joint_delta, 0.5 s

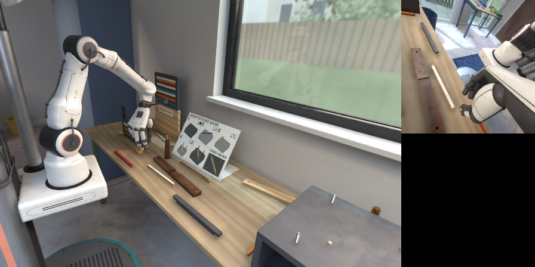R joints -28 16 109 -37 96 143, 453 152 928, 17 7 -98, -75 -64 -18, 26, tips 21 43 176, 34 90 178, 9 90 178, -14 57 94, -30 55 84. Torso joints 499. Base. Camera 71 -948 1461, 52 77 -38, 84 -54 5

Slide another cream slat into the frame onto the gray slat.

R613596439542553536500t500500500i500500500m500500500r500500500l500500500 B500500500
